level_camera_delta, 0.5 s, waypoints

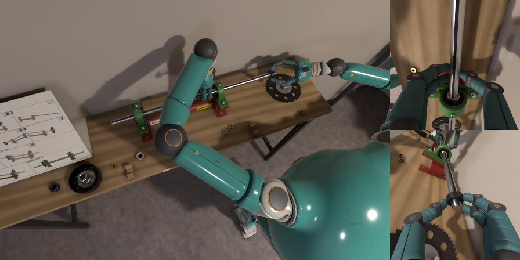R 349 737 609, -96 29 8, -11 -60 80, 25, tips 0 -22 146, 12 22 147, -12 17 145. L 40 729 497, 0 100 0, -35 0 94, 16, tips 0 16 144, 12 -16 146, -12 -16 146. Base. Camera 841, 1 91 42, 100 -1 0

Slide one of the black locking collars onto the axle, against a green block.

R435500475500500500485t500504499i500493498m500500500 L500500500500500500485t500485494i500513495m500513495 B500500500
